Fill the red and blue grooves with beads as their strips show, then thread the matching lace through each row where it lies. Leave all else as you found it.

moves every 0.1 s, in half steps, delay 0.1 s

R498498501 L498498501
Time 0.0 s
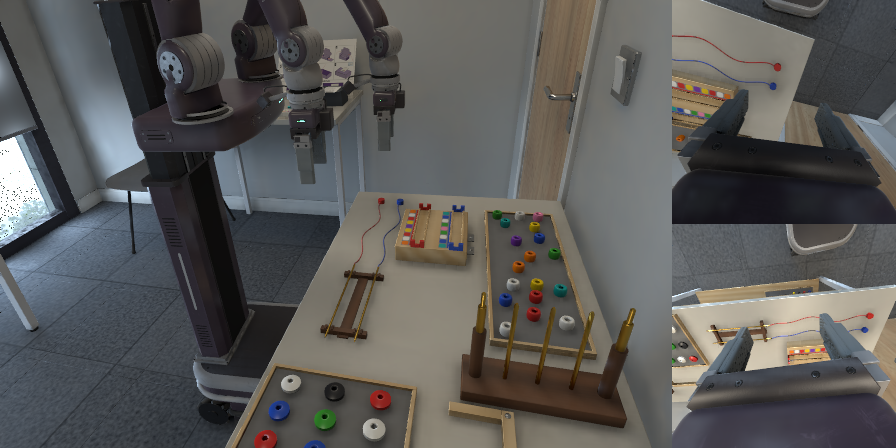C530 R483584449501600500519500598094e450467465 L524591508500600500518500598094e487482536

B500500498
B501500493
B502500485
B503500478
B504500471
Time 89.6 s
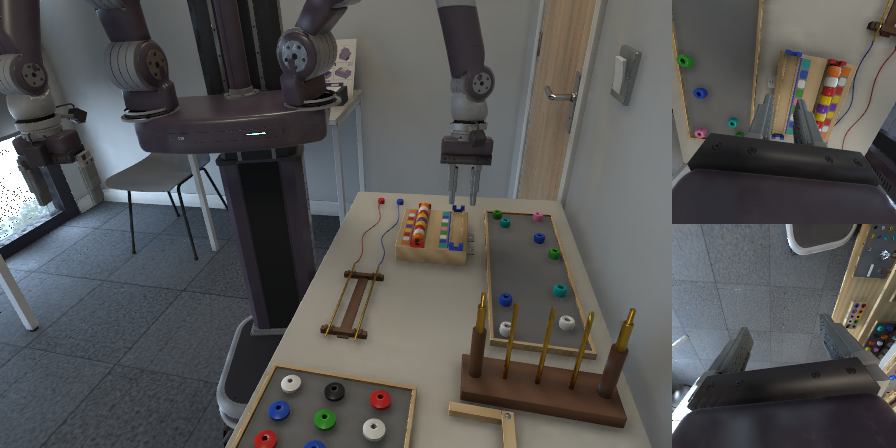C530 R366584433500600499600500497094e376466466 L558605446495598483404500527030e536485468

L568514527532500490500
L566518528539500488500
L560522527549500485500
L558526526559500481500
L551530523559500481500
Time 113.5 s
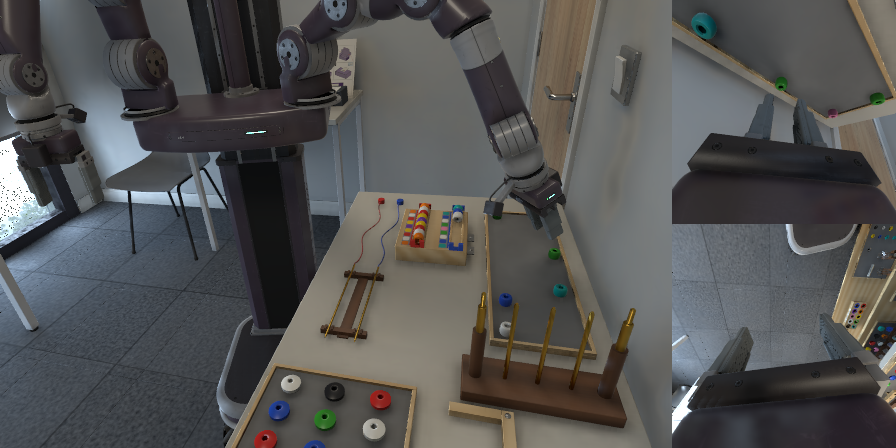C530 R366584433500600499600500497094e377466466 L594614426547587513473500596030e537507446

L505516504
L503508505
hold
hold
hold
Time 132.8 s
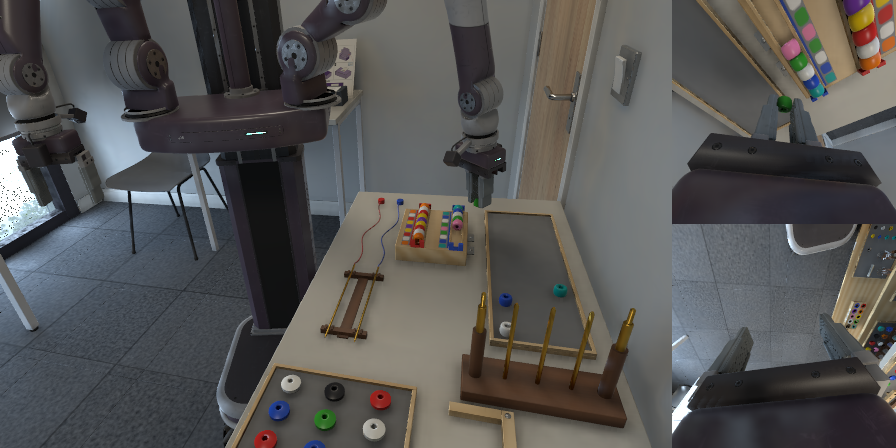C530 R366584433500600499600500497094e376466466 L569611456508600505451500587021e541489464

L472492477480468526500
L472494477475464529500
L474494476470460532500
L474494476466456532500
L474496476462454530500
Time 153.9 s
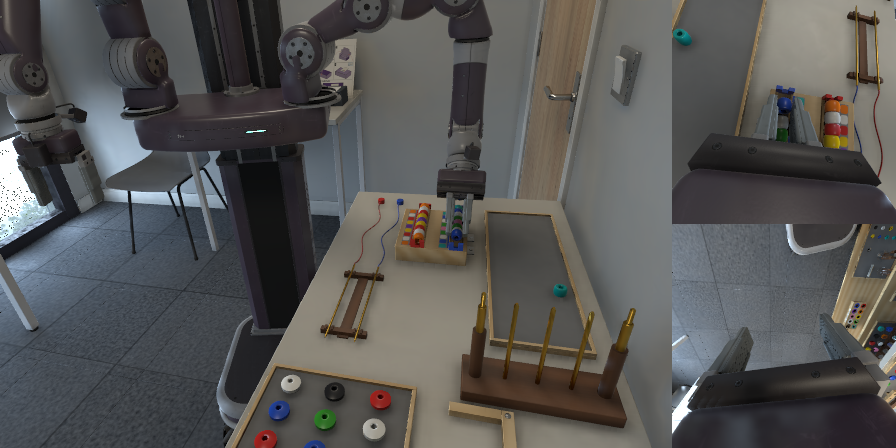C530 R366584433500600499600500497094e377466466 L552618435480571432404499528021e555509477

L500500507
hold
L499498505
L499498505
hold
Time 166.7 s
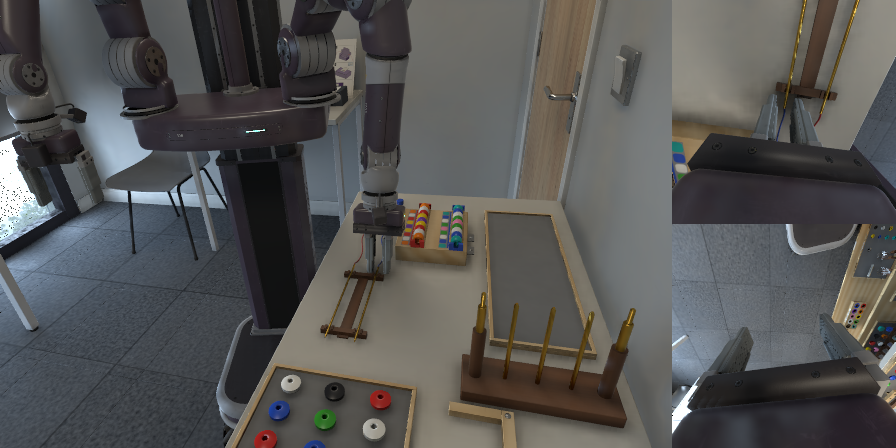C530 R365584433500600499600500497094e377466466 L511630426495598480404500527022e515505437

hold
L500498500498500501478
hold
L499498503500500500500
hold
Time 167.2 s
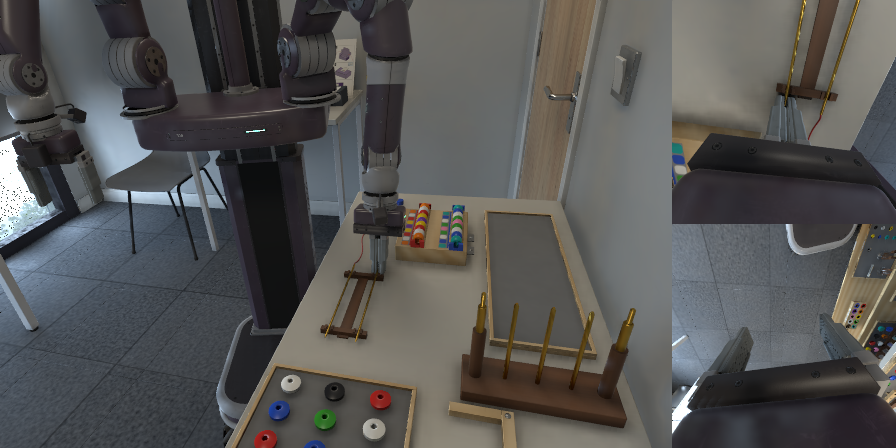C530 R365584433500600499600500497094e376466466 L511631426494598480404500527003e516505437

L499496503
L500486504
L500474507
L503462521
L508452540
L514452566
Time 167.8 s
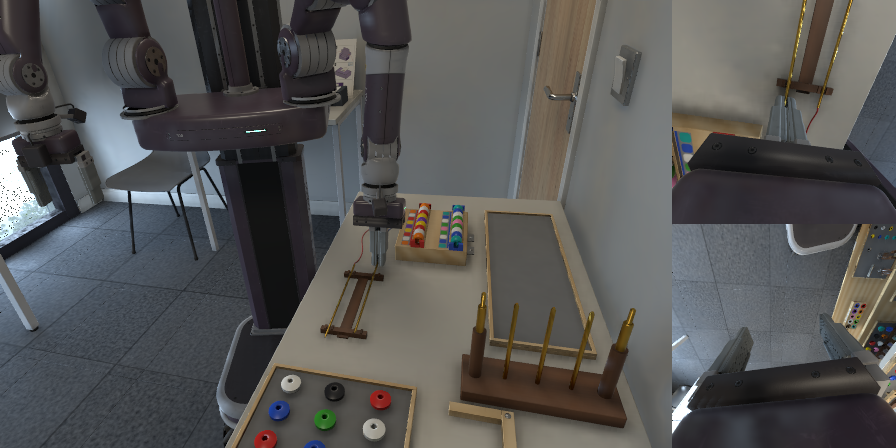C530 R365584433500600499600500497094e377466466 L512625428494598480404500527003e515500439

L517458587
L523468601
L525478604
L528486605
L529492604
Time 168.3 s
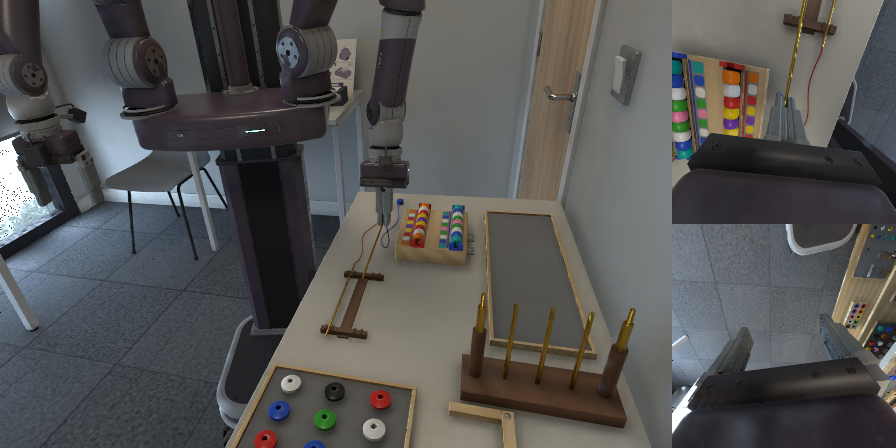C530 R365584433500600499600500497094e376466466 L517616451494598479404500527003e525490459

L534494603
Re501500502 L537496601e541496615
L542498601
L547500598
L555500595
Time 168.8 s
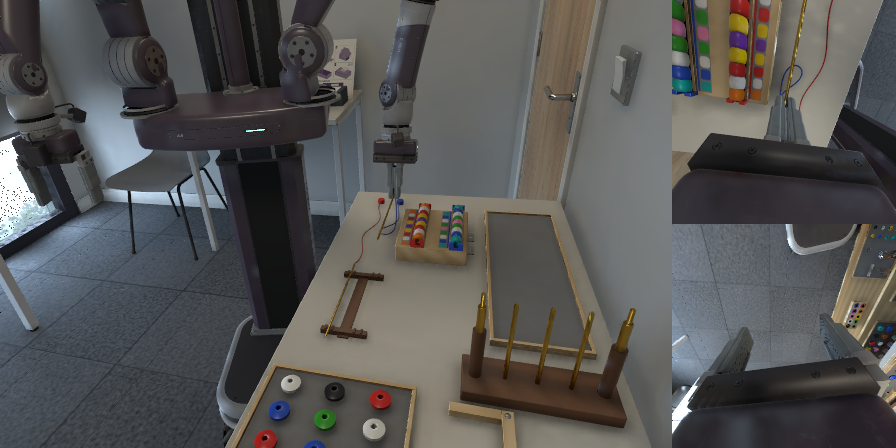C530 R365584433500600499600500497094e376466466 L527614478494598479404500527003e537489490

L561498590
L566498582
L567500572500500500500
L568502567
L568502562
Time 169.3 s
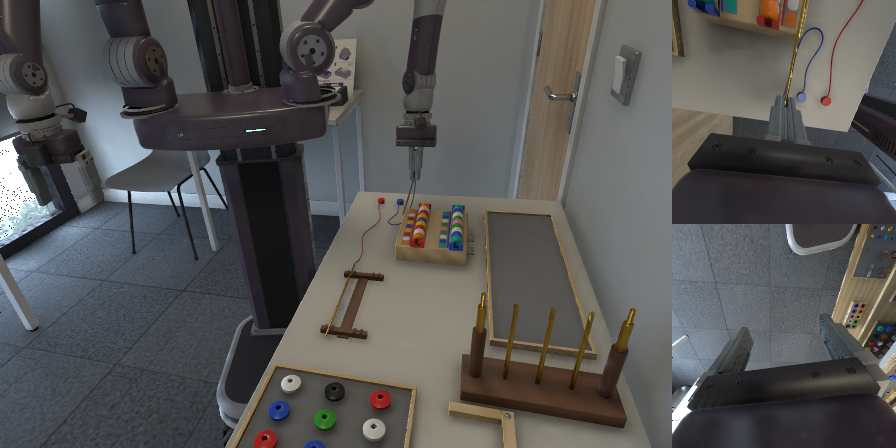C530 R366584433500600499600500497094e376466466 L543614501494598479404500527003e546488513

L572500562
L579500562
L585502563
L588504561
L581510549
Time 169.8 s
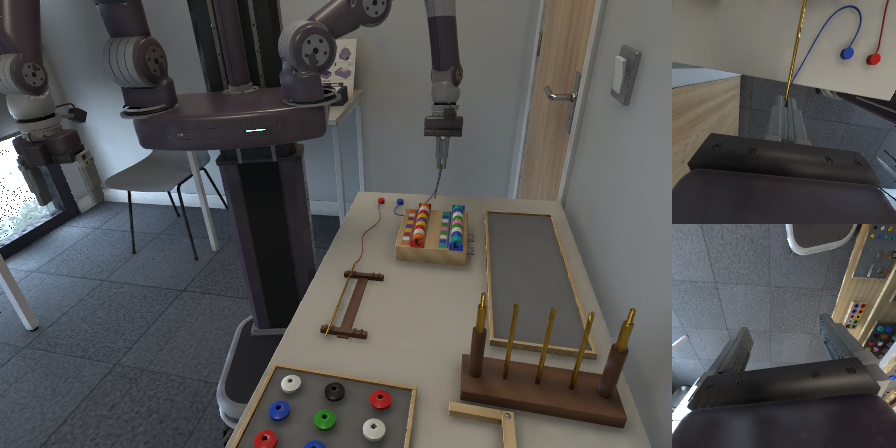C530 R366584433500600499600500497094e377466466 L564614518494598479404500527003e546493521

L557522529
L532530507
L510524489
L499514482
L493506485
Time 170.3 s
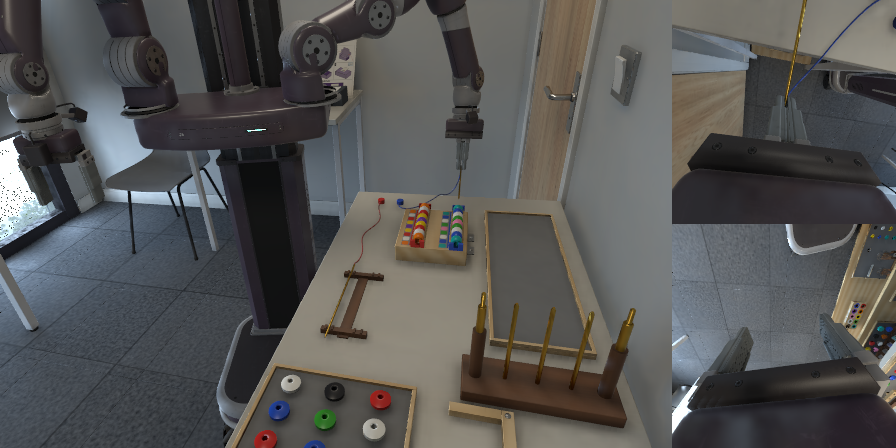C530 R366583433500600499600500497094e376466466 L577620524494598479404500527003e550503523

L495502491
L497500495
hold
hold
hold
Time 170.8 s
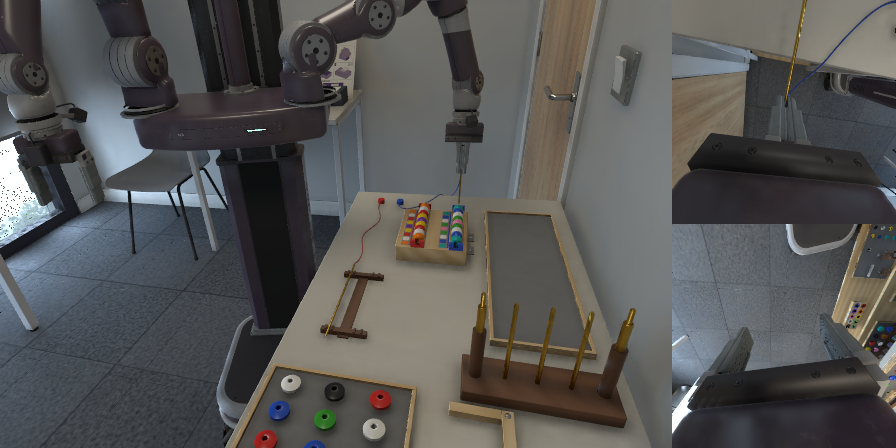C530 R366583433500600499600500497094e377466466 L576621522494598479404500527003e551503522

hold
hold
L498498497
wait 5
L497498499
hold
L496498498
L496498493
L497498490502498499500
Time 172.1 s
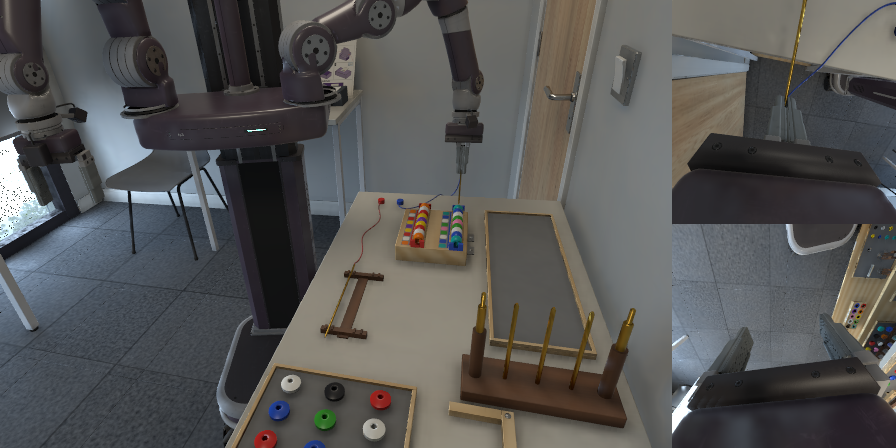C530 R366583433500600499600500497094e377466466 L576621522494598479404500527003e551503522

L496496489
L496496489500500500500
L495498487
L496498489
L496498489
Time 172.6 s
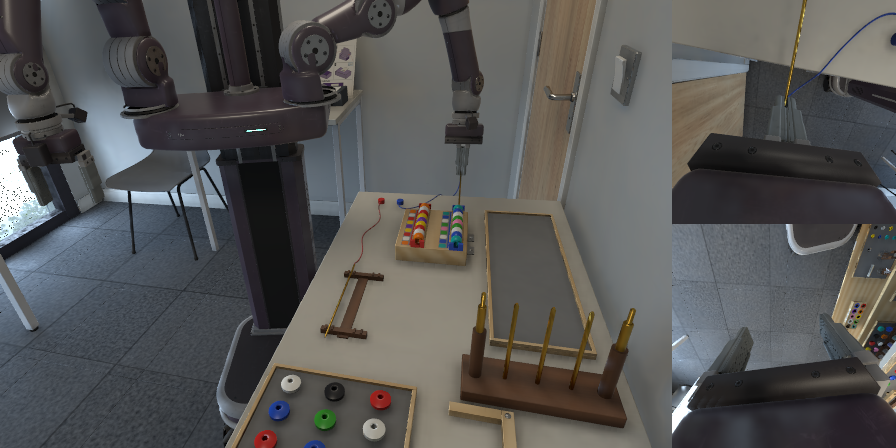C530 R366584433500600499600500497094e377466466 L575621519494598480404500527003e552502520

L497498490
hold
hold
L497498499
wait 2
L497496490
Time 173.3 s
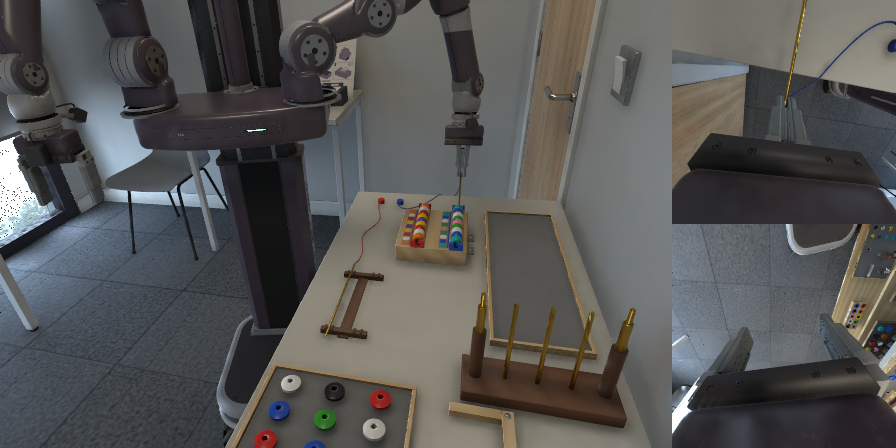C530 R366583433500600499600500497094e377466466 L575621517494598480404500527003e552502519

L493496481
L488498468
L485498455
L482498443
L480498435
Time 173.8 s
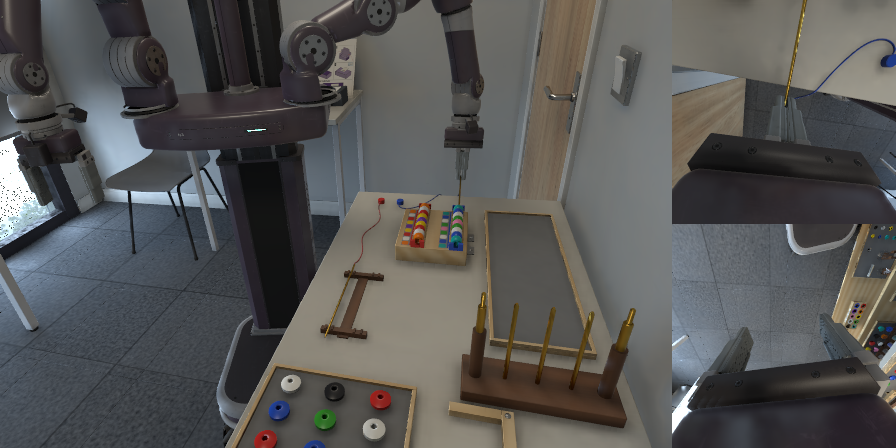C530 R366583433500600499600500497094e377466466 L573621510494598480404500527003e553500515

L479498431
L479498431
L479498433
L479498433
L478498432
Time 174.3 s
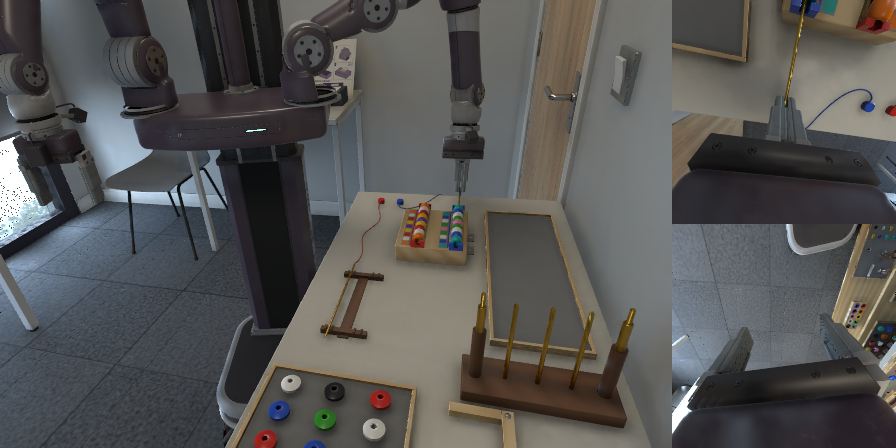C530 R366584433500600499600500497094e377466466 L568622492494598480404500527003e554498502

L480496432
L482496443
L486498457
L490498471
L493498481
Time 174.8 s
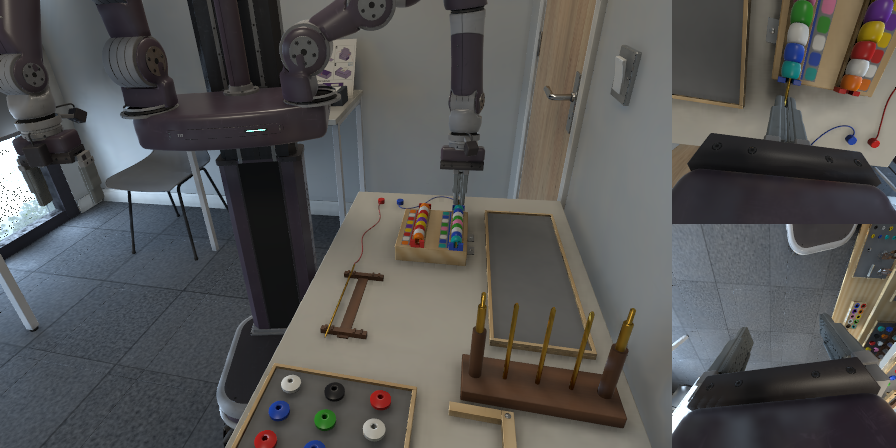C530 R366584433500600499600500497094e377466466 L563622476494598480404500527003e554497488

L496498489
hold
L499498498
hold
hold
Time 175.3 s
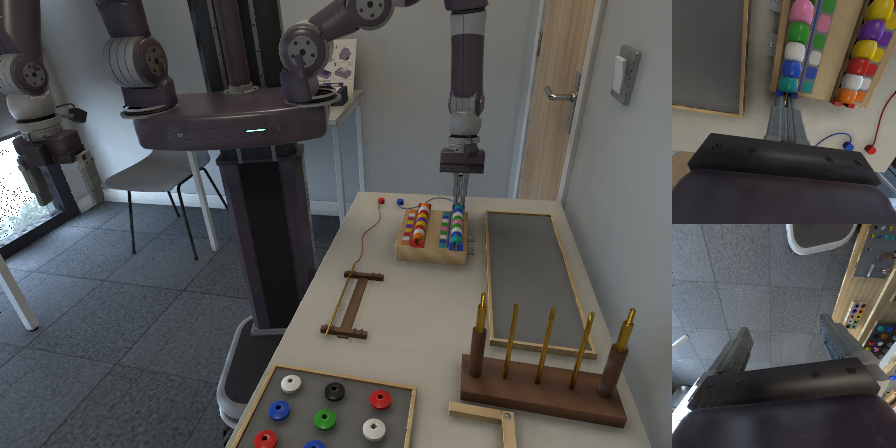C530 R366584433500600499600500497094e377466466 L563622473494598480404500527003e553497486

hold
hold
hold
L499498503
hold
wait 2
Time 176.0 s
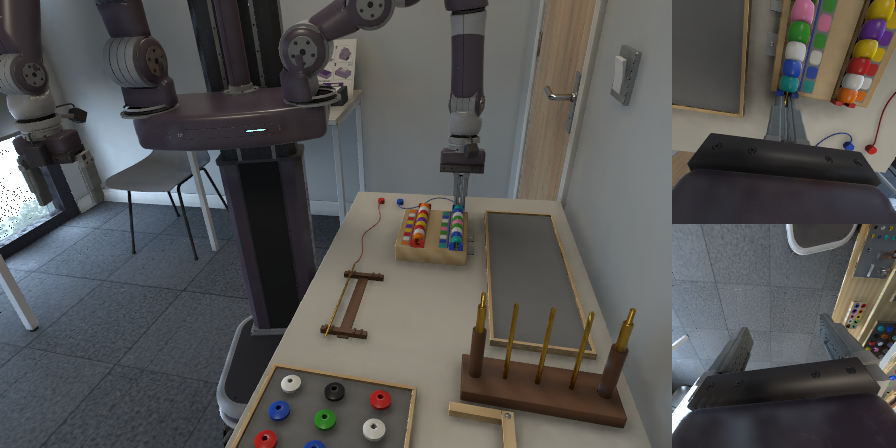C530 R366584433500600499600500497094e377466466 L563622473494598480404500527003e553497486

L498498501500500500519
hold
hold
hold
L496490498
L495474496
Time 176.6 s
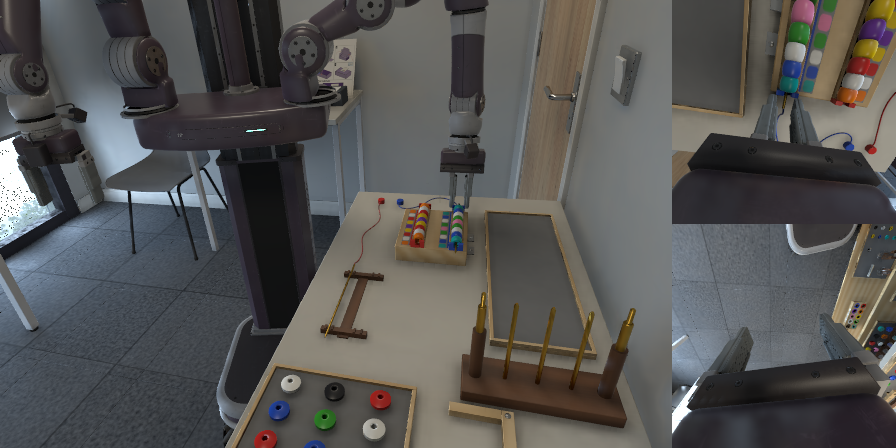C530 R366584433500600499600500497094e377466466 L563622473494598480404500527022e554497486

L491460477492500502500
L483450448481500504500
L475452419476500507500
L469460395475500508500
L465472379474500507500
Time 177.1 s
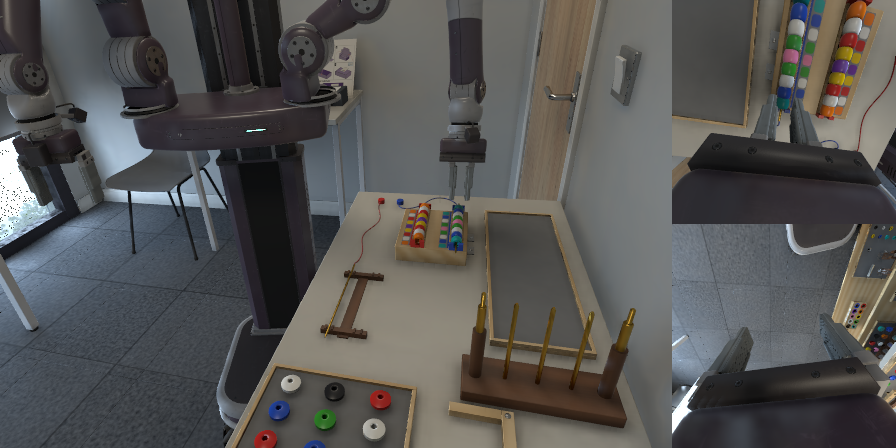C530 R366584433500600499600500497094e377466466 L560612462492595470404500527022e549490483

L464484377474500507500
L467494387476500507500
L472500407476500507500
L479506433480500505500
L488508461485498502500
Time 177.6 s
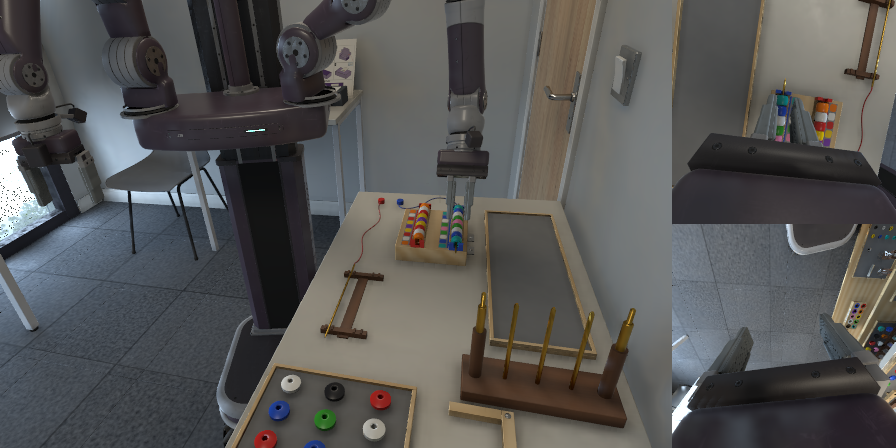C530 R366584433500600499600500497094e377466466 L551608432486586450404500527022e545491467

L493508481
L496506493
hold
hold
hold
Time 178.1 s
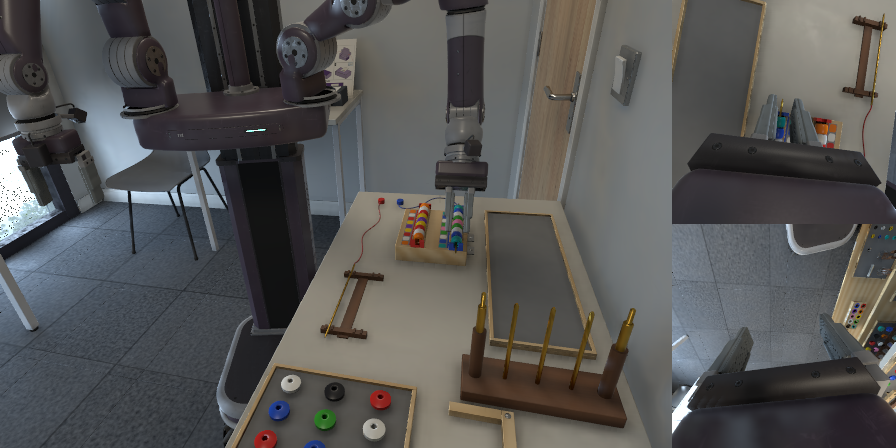C530 R366584433500600499600500497094e377466466 L550610426485582445404500526022e546495464

hold
L497514495
L494530490500502500500
L496536489
L497532490
L497524495
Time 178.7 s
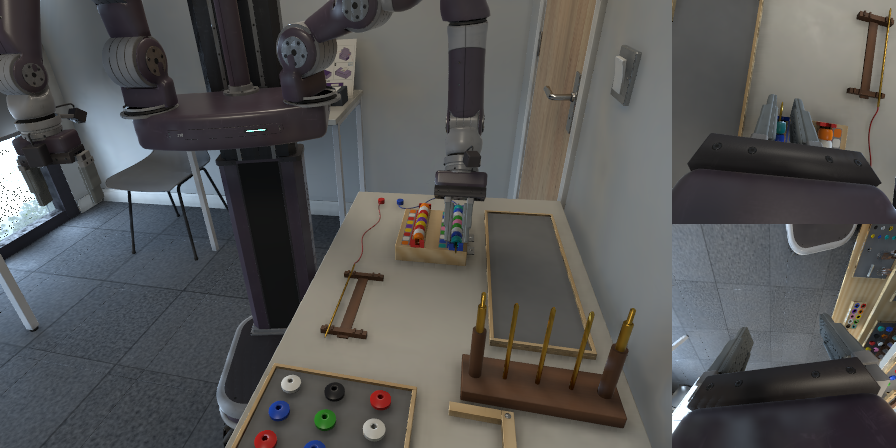C530 R366584433500600499600500497094e377466466 L549616424484582445404500527022e547500462

L497514499
hold
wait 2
L498500501500500500478
hold
hold
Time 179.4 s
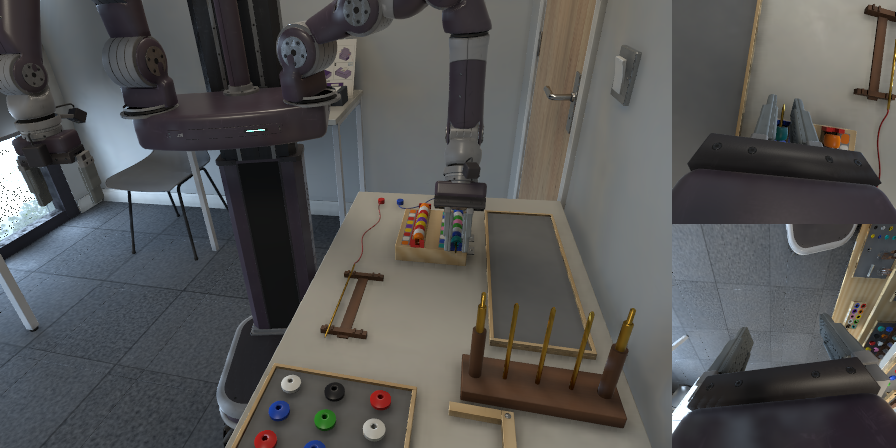C530 R366584433500600499600500497094e377466466 L549620423485582445404500527022e548504460

hold
hold
hold
L496498498
L495498487
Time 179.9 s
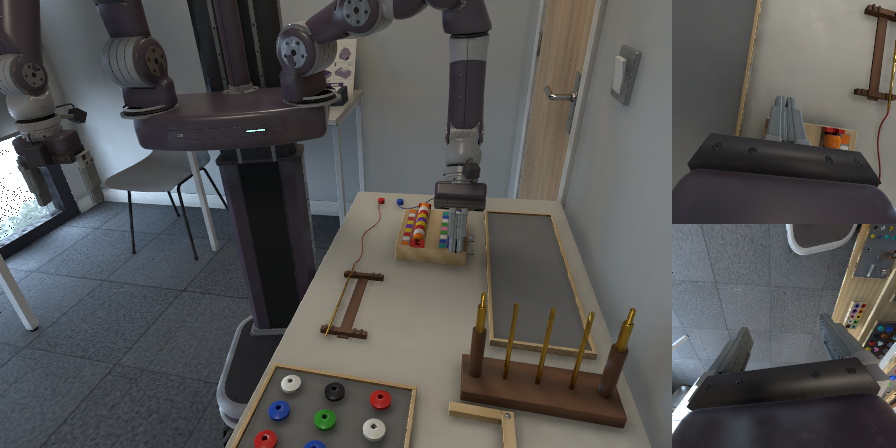C530 R366584433500600499600500497094e377466466 L549620423485582445404500527002e548504460

L491496473
L488496461
L484496449
L482496439
L480496435
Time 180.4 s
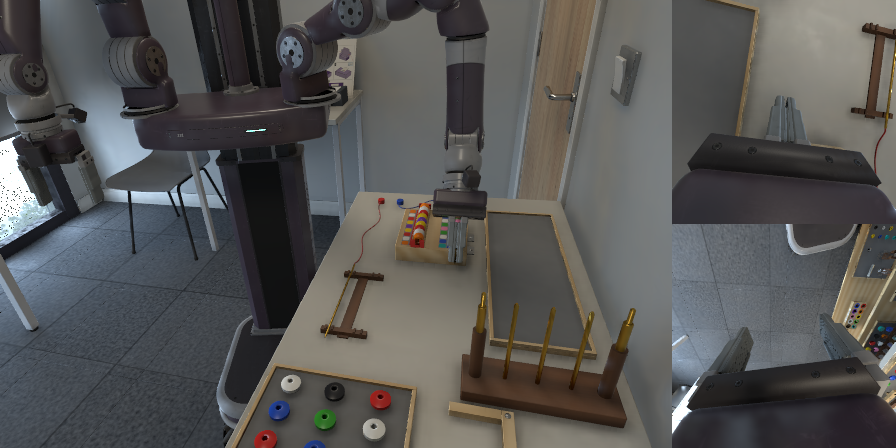C530 R366584433500600499600500497094e377466466 L546620413485582445404500527003e545504454

L480498435
L480498435
L482496434
L482496434
L480498435
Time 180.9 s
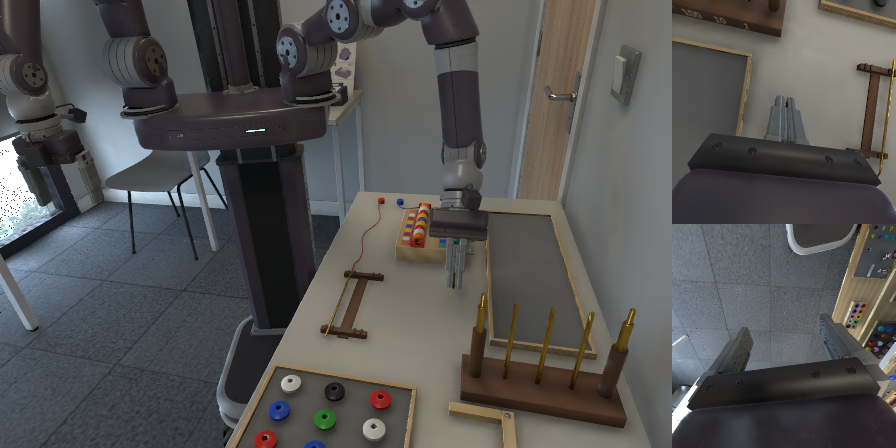C530 R366584433500600499600500497094e377466466 L541620394484582445404500527003e536506442

L480498435
L480496435
L479500438498504501500
L475504443498512501500
L476510452497518499500
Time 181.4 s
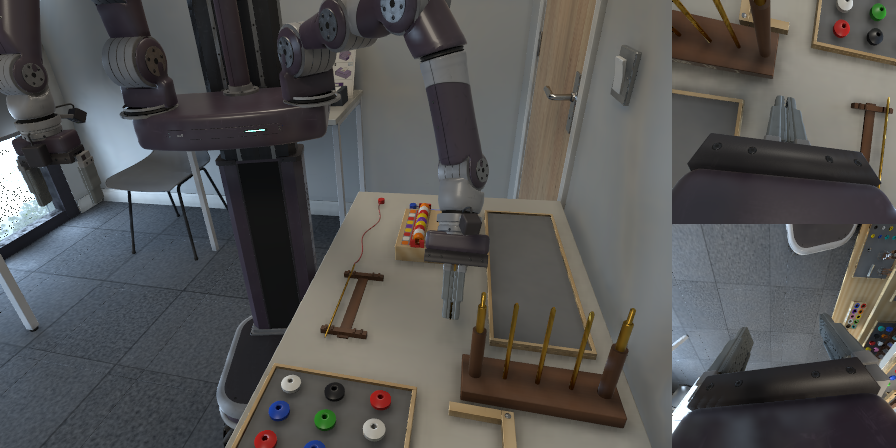C530 R366584433500600499600500497094e377466466 L535620376483582445404499530003e528510433

L477518462496520500500
L484524473496518500500
L489526486498514501500
L493522492498510501500
L496516498498506501500
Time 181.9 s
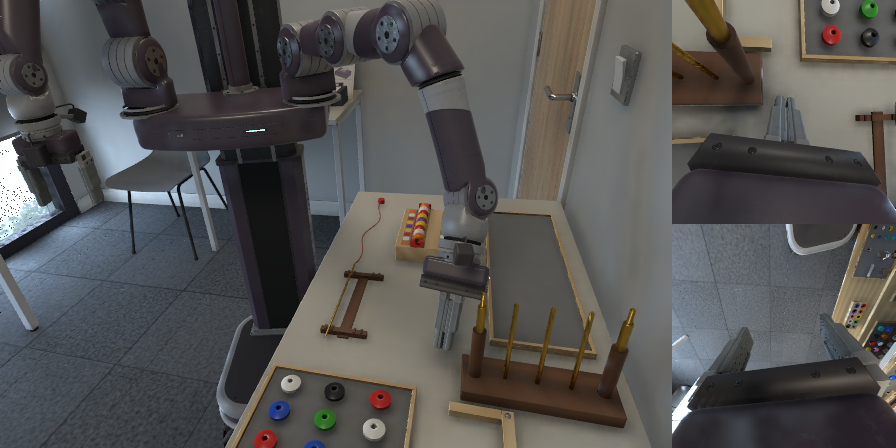C530 R366584433500600499600500497094e377466467 L530626367474581447410499544003e526520428

L498510501
hold
L499500503499500498500
hold
hold
